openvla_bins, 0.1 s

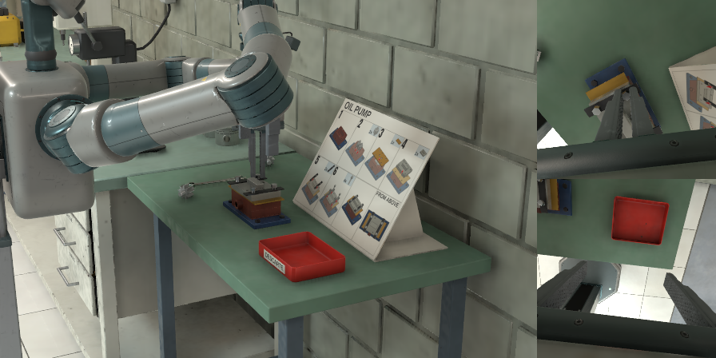R -22 -79 1761, 0 95 31, 42 28 -86, 128. L -28 -16 2174, 0 95 31, 99 -4 11, 12. Camera 756, 0 -95 -31

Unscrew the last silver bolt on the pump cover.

128 128 128 128 128 128 255 128 128 128 128 128 128 54
